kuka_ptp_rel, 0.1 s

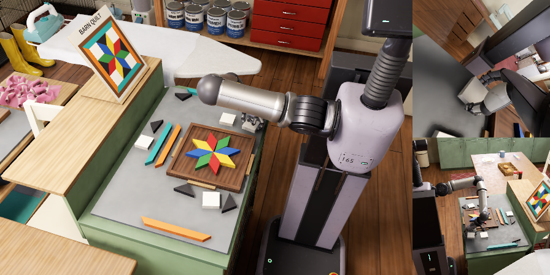R joints 147 76 -116 108 -132 69 -66, -161 -338 883, 0 0 -100, 23 97 0, 50, tips 13 8 105, 20 71 105, 5 71 105, -8 34 52. Torso joints 798. Base. Camera 870 -234 1846, -67 -19 -71, -27 96 0

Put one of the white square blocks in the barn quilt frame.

PTP_REL {A1 -0.90, A2 -1.17, A3 -0.69, A4 0.54, A5 -0.67, A6 1.40, A7 -0.52}
GRIP(35.5)
SET_ring({ring_x 0.0, ring_y 0.0, ring_z -0.9})
